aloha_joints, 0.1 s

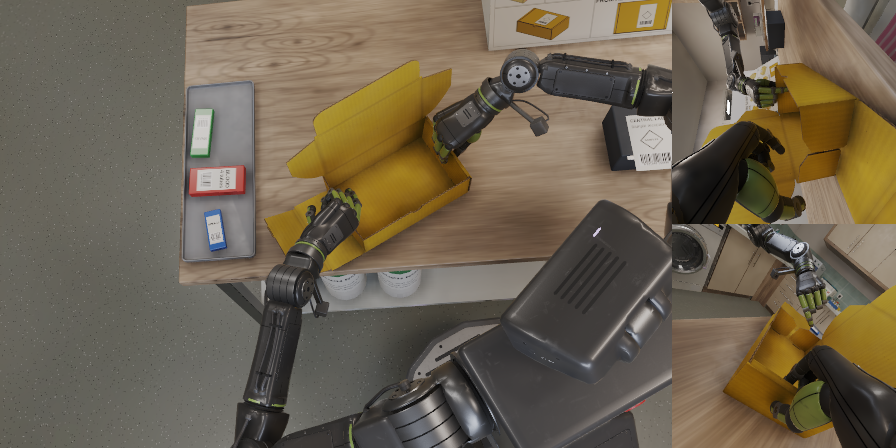R joints 67 45 -78 92 117 -54 -61, 462 -89 913, -1 23 -97, -2 97 23, 3, tips 15 32 124, 16 56 125, 7 44 64, -10 42 58, -22 41 53. L joints 17 56 -28 121 76 -33 -81, 479 160 955, 81 -17 -56, 12 98 -14, 41, tips 15 -9 124, 15 -85 125, 6 -44 74, -10 -40 66, -22 -40 59. Torso joints 436. Base. Camera 9 262 2179, 33 -7 -94, -47 -88 -10
[0.294, 0.979, -0.493, 2.109, 1.326, -0.567, -1.407, 0.42, 0.015, -0.009, 0.124, 0.015, -0.085, 0.125, 0.006, -0.044, 0.074, -0.010, -0.040, 0.066, -0.022, -0.040, 0.059, 1.174, 0.791, -1.370, 1.606, 2.039, -0.940, -1.070, 0.03, 0.015, 0.032, 0.124, 0.016, 0.056, 0.125, 0.007, 0.044, 0.064, -0.010, 0.042, 0.058, -0.022, 0.041, 0.053, 0.436, 0.000, 0.000, 0.000]

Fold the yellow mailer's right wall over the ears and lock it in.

[0.364, 1.045, -0.477, 2.091, 1.440, -0.706, -1.321, 0.42, 0.015, -0.009, 0.124, 0.015, -0.084, 0.125, 0.006, -0.044, 0.074, -0.010, -0.040, 0.066, -0.021, -0.039, 0.060, 1.169, 0.790, -1.371, 1.604, 2.039, -0.940, -1.074, 0.00, 0.016, 0.038, 0.123, 0.018, 0.050, 0.124, 0.007, 0.044, 0.065, -0.010, 0.042, 0.058, -0.022, 0.041, 0.052, 0.436, 0.000, 0.000, 0.000]
